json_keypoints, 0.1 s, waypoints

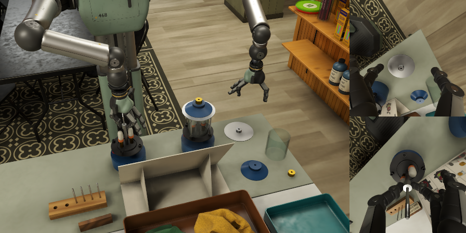R 474 -54 212, 0 0 -100, 58 81 0, 12, tips 0 -16 145, 23 77 145, 0 14 146, -23 79 144. L 377 560 158, 1 0 -100, 62 78 1, 106, tips 0 63 145, 23 -102 129, 0 -61 147, -23 -101 131. Base. Camera 1596 -135 1146, -75 20 -63, 27 96 -2
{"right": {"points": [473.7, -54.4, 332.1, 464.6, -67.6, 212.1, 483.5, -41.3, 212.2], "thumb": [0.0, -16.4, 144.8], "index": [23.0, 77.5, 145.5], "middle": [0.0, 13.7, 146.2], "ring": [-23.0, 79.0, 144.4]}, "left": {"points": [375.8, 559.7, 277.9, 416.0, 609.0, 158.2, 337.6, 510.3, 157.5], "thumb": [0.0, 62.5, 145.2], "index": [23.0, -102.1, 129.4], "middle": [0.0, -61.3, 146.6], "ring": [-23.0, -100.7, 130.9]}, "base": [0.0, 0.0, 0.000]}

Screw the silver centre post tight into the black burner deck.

{"right": {"points": [473.5, -54.3, 333.2, 460.8, -65.4, 213.2, 486.9, -43.0, 213.3], "thumb": [0.0, -17.4, 144.8], "index": [23.0, 77.3, 145.5], "middle": [0.0, 14.3, 146.8], "ring": [-23.0, 78.6, 144.6]}, "left": {"points": [376.1, 561.3, 277.6, 417.0, 609.4, 157.8, 338.1, 511.4, 157.6], "thumb": [0.0, 62.4, 145.3], "index": [23.0, -101.9, 129.1], "middle": [0.0, -60.2, 146.9], "ring": [-23.0, -103.4, 128.3]}, "base": [-0.5, 0.3, 0.001]}
